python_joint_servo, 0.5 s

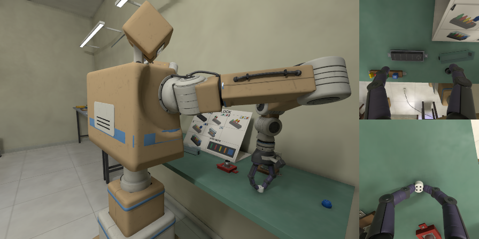R joints 113 63 -126 120 -70 -1 -1, 310 -395 823, 0 0 -100, -82 57 0, 14, tips 0 -16 145, 0 16 146. L joints 134 20 -131 79 -75 42 -130, 454 279 1027, 0 0 -100, 0 -100 0, 126, tips 0 75 146, 0 -74 147. Torso joints 448. Base. Camera -309 -581 1168, 69 71 -17, 72 -69 2
right.servo_j([1.964, 1.103, -2.198, 2.102, -1.227, -0.016, -0.023])
right.gripper.move(0.014)
right.move_thumb(0.000, -0.016, 0.145)
right.move_index(0.000, 0.016, 0.146)
left.servo_j([2.338, 0.357, -2.280, 1.384, -1.316, 0.735, -2.267])
left.gripper.move(0.126)
left.move_thumb(0.000, 0.075, 0.146)
left.move_index(0.000, -0.074, 0.147)
torso.move(0.448)
base.move(0.000, 0.000, 0.000)

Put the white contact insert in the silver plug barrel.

right.servo_j([2.001, 0.906, -2.097, 2.120, -1.266, 0.091, 0.005])
right.gripper.move(0.000)
right.move_thumb(0.000, -0.008, 0.142)
right.move_index(0.000, 0.004, 0.142)
left.servo_j([2.337, 0.356, -2.281, 1.383, -1.316, 0.735, -2.268])
